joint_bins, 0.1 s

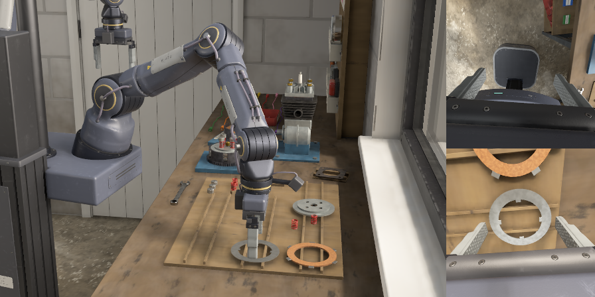R joints 99 44 -37 73 43 58 -64, -185 -663 44, 0 0 -100, -98 -19 0, 110. L joints -46 28 -6 93 -13 74 46, 377 -20 291, 0 0 -100, 0 -100 0, 110. Torso joints 532. Base. Camera -1390 -1011 668, 90 31 -31, 33 -94 0

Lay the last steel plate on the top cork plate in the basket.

128 130 129 127 129 127 128 255 128 128 128 128 128 128 128 255 128 128 128 128
